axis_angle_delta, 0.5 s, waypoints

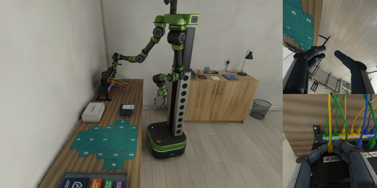R 579 -567 980, 15 11 -98, 15 98 13, 10, tips 0 -13 145, 12 13 146, -12 14 147. L 281 427 989, 33 34 -88, -94 6 -33, 22, tips 0 20 146, 12 -19 147, -12 -19 147. Base. Camera 700 1513 1706, -20 -86 -46, -97 23 -1

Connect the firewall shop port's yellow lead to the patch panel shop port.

right position: 0.1 0.0 -0.1; rotation: -0.34 -0.93 -0.12 0.3; gripper: 2.4; thumb: 0.0 -0.7 0.1; index: 0.0 0.7 0.1; middle: 0.0 0.6 0.0
left position: 0.0 0.0 0.0; rotation: -0.49 -0.87 0.00 0.1; gripper: 2.2; thumb: 0.0 0.0 0.0; index: 0.0 0.0 0.0; middle: 0.0 0.0 0.0
